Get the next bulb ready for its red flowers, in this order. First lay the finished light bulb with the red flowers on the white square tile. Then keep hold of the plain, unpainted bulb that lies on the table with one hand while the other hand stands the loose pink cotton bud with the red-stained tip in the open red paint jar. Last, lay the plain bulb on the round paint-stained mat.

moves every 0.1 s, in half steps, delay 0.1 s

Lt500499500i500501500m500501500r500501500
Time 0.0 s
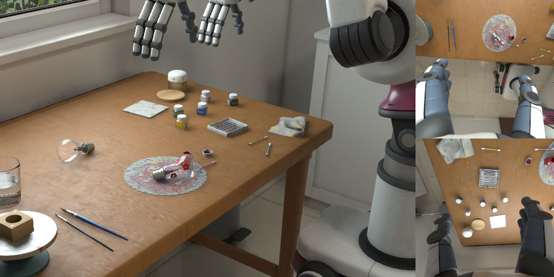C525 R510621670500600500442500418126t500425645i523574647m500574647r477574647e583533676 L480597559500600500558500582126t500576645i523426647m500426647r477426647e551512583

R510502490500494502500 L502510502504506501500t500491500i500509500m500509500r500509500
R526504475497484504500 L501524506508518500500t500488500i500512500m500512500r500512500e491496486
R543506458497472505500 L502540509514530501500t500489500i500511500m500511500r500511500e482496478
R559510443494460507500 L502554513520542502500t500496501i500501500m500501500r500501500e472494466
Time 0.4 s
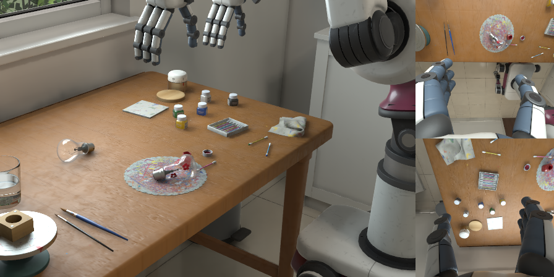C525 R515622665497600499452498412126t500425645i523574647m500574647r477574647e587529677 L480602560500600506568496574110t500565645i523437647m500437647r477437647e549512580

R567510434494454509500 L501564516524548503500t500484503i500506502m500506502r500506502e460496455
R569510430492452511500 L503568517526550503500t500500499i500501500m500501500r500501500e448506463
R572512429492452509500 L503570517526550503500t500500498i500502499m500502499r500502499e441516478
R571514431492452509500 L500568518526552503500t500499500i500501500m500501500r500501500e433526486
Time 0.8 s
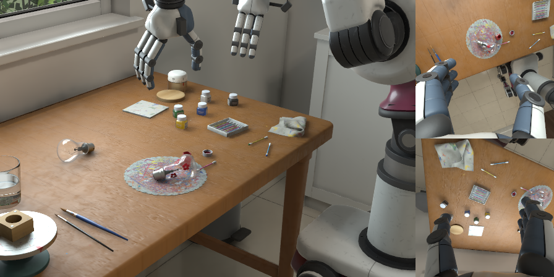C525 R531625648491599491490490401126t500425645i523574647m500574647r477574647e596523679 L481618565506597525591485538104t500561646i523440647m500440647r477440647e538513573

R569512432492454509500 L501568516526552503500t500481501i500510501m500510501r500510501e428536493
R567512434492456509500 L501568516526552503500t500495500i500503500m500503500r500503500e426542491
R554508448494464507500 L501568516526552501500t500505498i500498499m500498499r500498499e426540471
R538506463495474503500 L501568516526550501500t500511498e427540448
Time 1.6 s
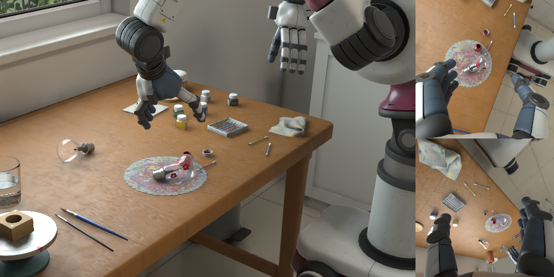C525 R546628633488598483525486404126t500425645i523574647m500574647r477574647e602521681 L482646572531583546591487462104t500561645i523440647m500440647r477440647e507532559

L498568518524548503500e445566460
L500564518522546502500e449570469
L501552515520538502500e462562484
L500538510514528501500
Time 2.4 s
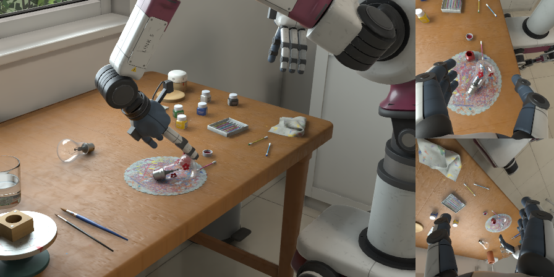C525 R546627633489598483525486404126t500425645i523574647m500574647r477574647e601520681 L482662577549574546568500427104t500562645i523440647m500440647r477440647e495550553

L500502502500500500500t500499500i500501500m500501500r500501500
L507518507500502500500t500489500i500509500m500509500r500509500
L515538515500504500500t500487500i500512500m500512500r500512500
L520556522500504500500t500489500i500512500m500512500r500512500
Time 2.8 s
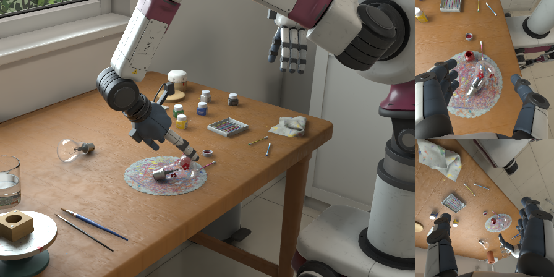C525 R546627633489598483525486404126t500425645i523574647m500574647r477574647e601520681 L484666579550574545567500426091t500555645i523447647m500447647r477447647e494553554

L521562525500504500500i500512500m500512500r500512500
L517552518t500496500i500512500m500512500r500512500
L512536511t500496500i500512500m500512500r500512500
L507518506t500493500i500512500m500512500r500512500
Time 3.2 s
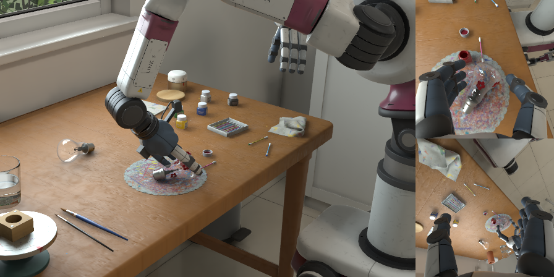C525 R546628633489598483525486404126t500425645i523574647m500574647r477574647e601520681 L488677582551574544566500425071t500549645i523460647m500460647r477460647e491561556

L502506500t500491500i500512500m500512500r500512500
Lt500490500i500512500m500512500r500512500
Lt500489500i500512500m500512500r500512500
L500500500t500500499i500500499m500501500r500500499
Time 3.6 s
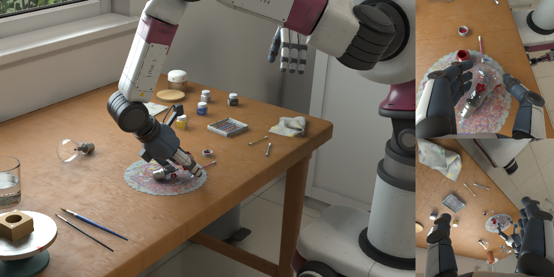C525 R546628633489598483525486404126t500425645i523574647m500574647r477574647e601520681 L488678583551574544566500425053t500542646i523475647m500472647r477472647e491562556

Lt500495499i500499499m500501499r500500499
Lt500491498i500499499m500503498r500502498
Lt500488498i500503499m500505498r500505499
Lt500490499m500506499
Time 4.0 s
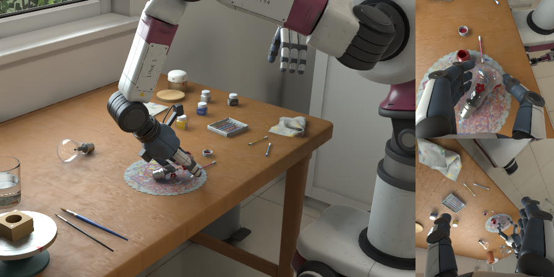C525 R546628633489598483525486404126t500425645i523574647m500574647r477574647e601520681 L488678583551574544566500425053t500541644i523474646m500470646r477471646e491562556

Lt500489499i500504500m500509499r500507499
hold
Le497500475
Le495502444
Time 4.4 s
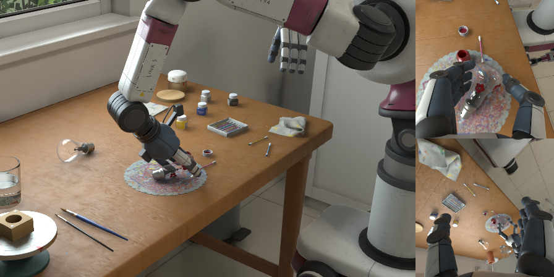C525 R546628633489598483525486404126t500425645i523574647m500574647r477574647e601521681 L488678583551574544566500425052t500541645i523475646m500471647r477472646e490562554

R500500500 Le496506432
Le498510430
Le500514431
L496494497e504512431
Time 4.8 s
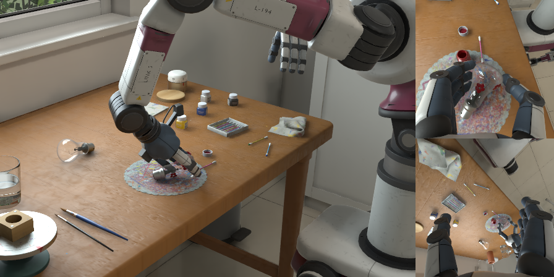C525 R546628633489598483525486404126t500425645i523574647m500574647r477574647e602521681 L488678583551574544566500425052t500541645i523475646m500471647r477472646e490563539

L490472490e509494447
L480448488502494502500
L470428506502482502500
L463428533500468500500
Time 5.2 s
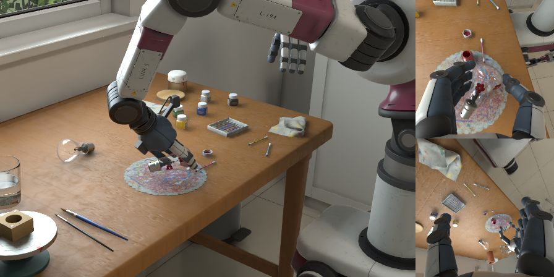C525 R546628633489598483525486404126t500425645i523574647m500574647r477574647e601521681 L484668582547575548570501429052t500541645i523475646m500471647r477472646e493558530

L465454572500458500500
L471484604500450500500
L474498617500446500500
L474500617502446500500
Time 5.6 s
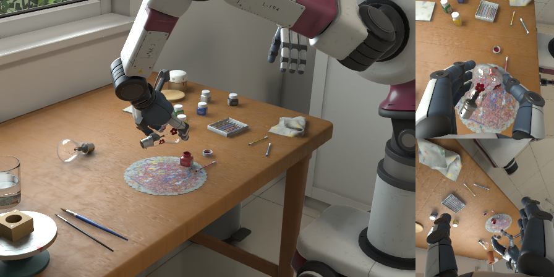C525 R546628633489598483525486404126t500425645i523574647m500574647r477574647e601521681 L477662602528575560590501457052t500541645i523475646m500471647r477472646e494554534

L476500618502446500500
L476502620502446500500
L476502620502444502500
L476500620502444502500
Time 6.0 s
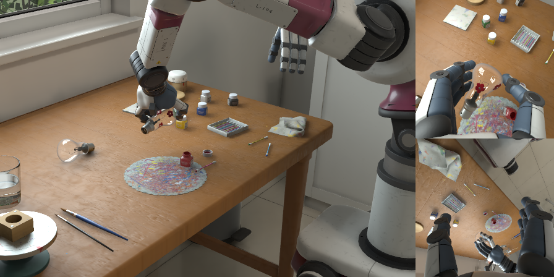C525 R546628633489598483525486404126t500425645i523574647m500574647r477574647e601521681 L471662628502574567600501496052t500541645i523475646m500471647r477472646e492557543

L476500618502446500500
L476502620500446500500
L475502621500446502500
L475500621502446502500
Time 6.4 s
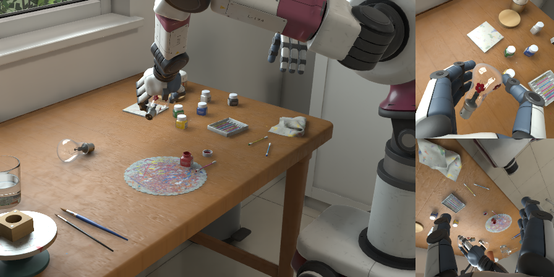C525 R546628633489598483525486404126t500425645i523574647m500574647r477574647e601521681 L465662653476575562594501535052t500541645i523475646m500471647r477472646e489567557

L475500621502444502500
L475502621502446502500e527550628
L475504621502448502500i500504499e544552636
L475510613502452502500e557560632
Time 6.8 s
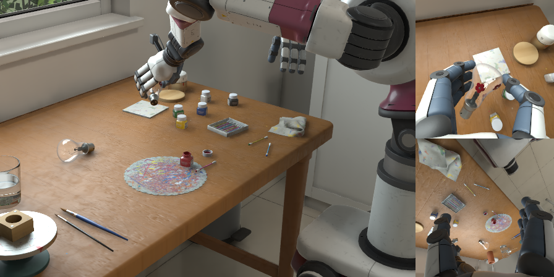C525 R546628633489598483525486404126t500425645i523574647m500574647r477574647e601521681 L459662678453574548573502568052t500541645i523475646m500471647r477472646e495577583

L473522594502462502500
L474536568502474500500
L477542542
L481536521500496502500
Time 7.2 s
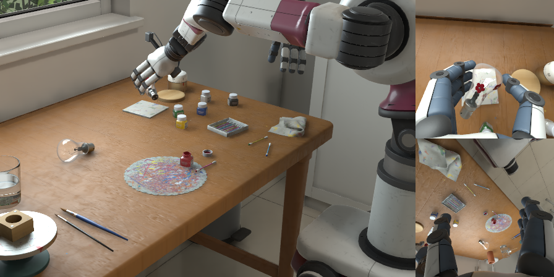C525 R546628633489598483525486404126t500425645i523574647m500574647r477574647e602521681 L453668694445574539558501581052t500541645i523475646m500471647r477472646e507592602

L490522508
hold
hold
hold
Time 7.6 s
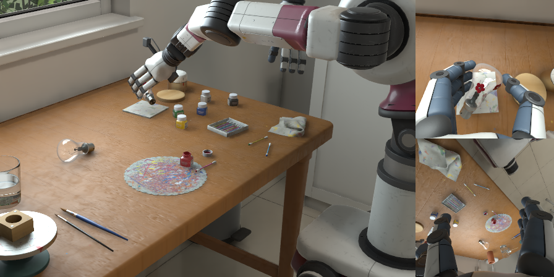C525 R546628633489598483525486404126t500425645i523574647m500574647r477574647e602521681 L452671695444574538558502582052t500541645i523475646m500471647r477472646e509595604

hold
L496516501
L494528501
L496530501
